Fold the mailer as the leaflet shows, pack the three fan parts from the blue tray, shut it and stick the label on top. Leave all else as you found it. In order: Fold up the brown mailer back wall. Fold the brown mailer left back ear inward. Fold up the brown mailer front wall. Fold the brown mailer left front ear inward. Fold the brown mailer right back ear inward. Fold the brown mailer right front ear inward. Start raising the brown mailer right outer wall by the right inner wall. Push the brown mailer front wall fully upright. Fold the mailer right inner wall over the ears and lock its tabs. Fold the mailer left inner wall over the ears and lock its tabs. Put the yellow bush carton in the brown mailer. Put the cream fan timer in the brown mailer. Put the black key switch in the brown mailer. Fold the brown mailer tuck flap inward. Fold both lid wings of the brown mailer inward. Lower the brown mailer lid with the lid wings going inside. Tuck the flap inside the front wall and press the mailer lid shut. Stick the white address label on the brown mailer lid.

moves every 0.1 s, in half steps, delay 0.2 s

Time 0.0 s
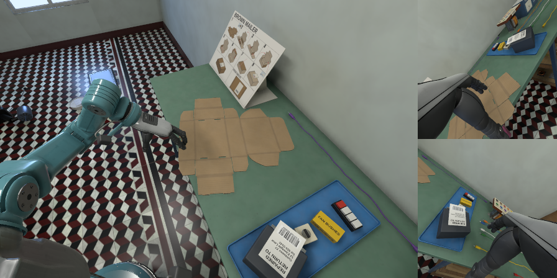C552 R516608242500600500599500511096t515488623i521606624m504606625e485584170 L462622340500600500401500490096t515512623i521394624m504394625e389624354

hold
R500494500 L500496500
R500484500e495502508 L498484501e497486499
R497468499e490498511 L497470499e494470499
R496456501e484484513 L497458499e491454501
R497448499499500498500e484474513 L499448498e493444504
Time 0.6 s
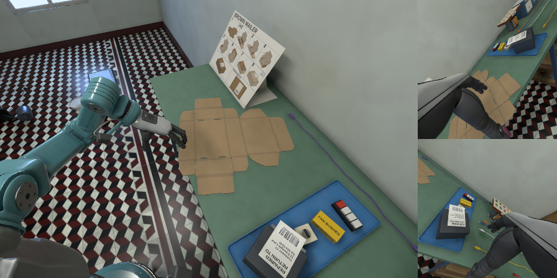C552 R515603242500600500599500511096t515488623i521606624m504606625e484583171 L461617340500600500401500490096t515512623i521394624m504394625e389621354

R500442500e483468514 L500440500e495436508
R500448500e483466511 L500446500e493442504
R500452500e484464508 L500452500499500498500e491446501
R500454500e485464507 L500454500e492448503
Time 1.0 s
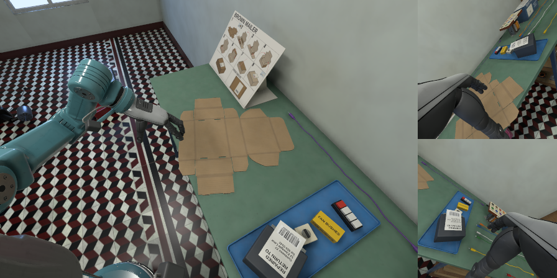C552 R515593242501600500599499511096t515488623i521606624m504606625e480577174 L461607340500600500401500490096t515512623i521394624m504394625e388608355

R500458500e485468507 L501458502e494452502
R500462500e485470507 L501460502e494454502
R501462502e485470507 L500460500e494454502
R501462502e487470506 L499462498e496456501
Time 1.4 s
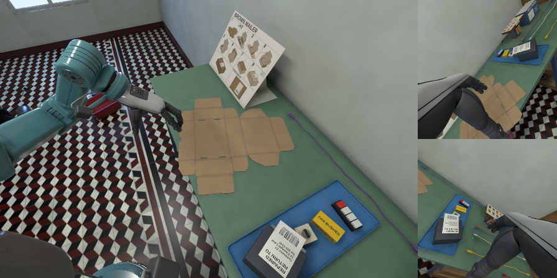C552 R515583242501600500599499511096t515488623i521606624m504606625e477570175 L461597340501600500401501490096t515512623i521394624m504394625e386598355

R500462500e487472506 L502464499e496456501
R502464499e487474509 L503462501e496454501
R502464499e485476510 L500462500e496454501
R501470502501500502500e485480510 L500470500e493460497
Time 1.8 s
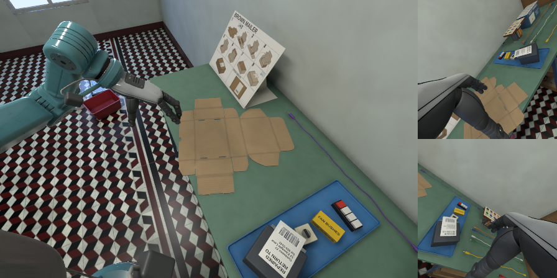C552 R515576242501600500599499511096t515488623i521606624m504606625e474564177 L461590340501600500401501490096t515512623i521394624m504394625e385589356

R501482502e488490510 L500484500501500502500e493472497
R503496501e492504510
L503500501
hold
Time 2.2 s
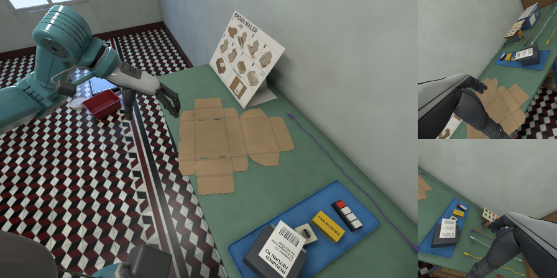C552 R516572242500600500599500511096t515488623i521606624m504606625e472561179 L461586340500600500401500490096t515512623i521394624m504394625e384583355

hold
hold
hold
L500498500 B501504502
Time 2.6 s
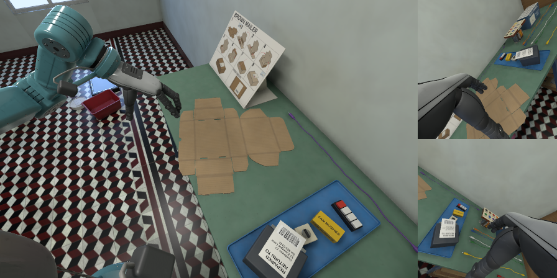C552 R516572242500600500599500511096t515488623i521606624m504606625e472562180 L462586340500600500401500490096t515512623i521394624m504394625e384583355

B504511505
B507520509
B511530513
B514539517
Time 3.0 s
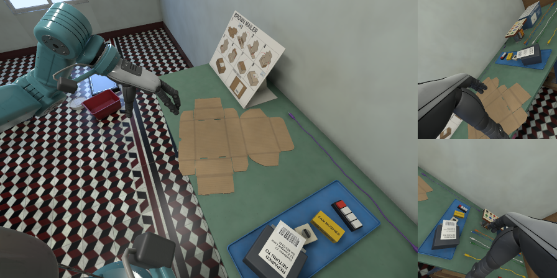C552 R517572248500600500599500512096t515488623i521606624m504606625e474562185 L461585345500600500401500488096t515512623i521394624m504394625e383582360

B516546520
B517552523
B519557525
B520561527
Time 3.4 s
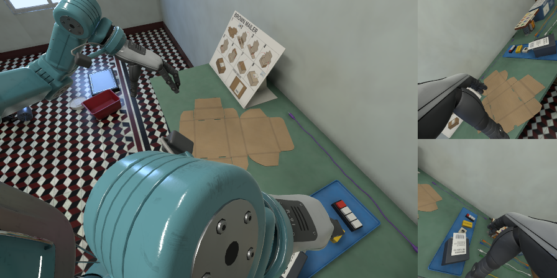C552 R520572281500600500598500519096t515488623i521606624m504606625e480562211 L457586374500600500402500481096t515512623i521394624m504394625e379582380

B521564529
B522565529
B522565529
B521563528
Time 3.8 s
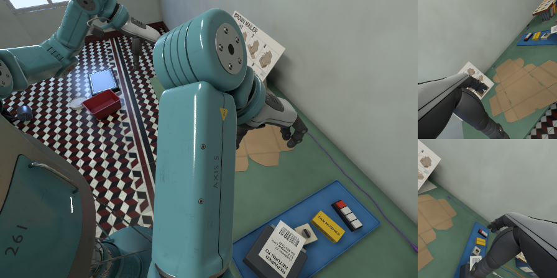C552 R520572322500600500596500527096t515488623i521606624m504606625e487562248 L450586410500600500404500473096t515512623i521394624m504394625e372582408

B520559526
B518555524
B517550522
B515543519
